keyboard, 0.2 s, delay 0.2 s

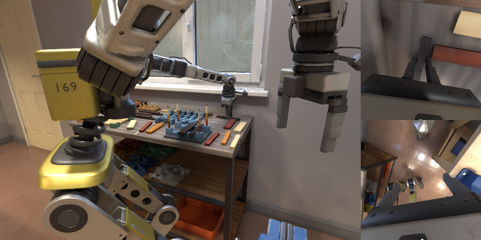R 235 171 389, 0 100 0, 21 0 -98, 110. L 262 381 1141, 8 99 13, -54 15 -83, 25. Base. Camera 402, -1 33 94, 100 4 0

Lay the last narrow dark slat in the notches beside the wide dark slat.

L> w1 x25
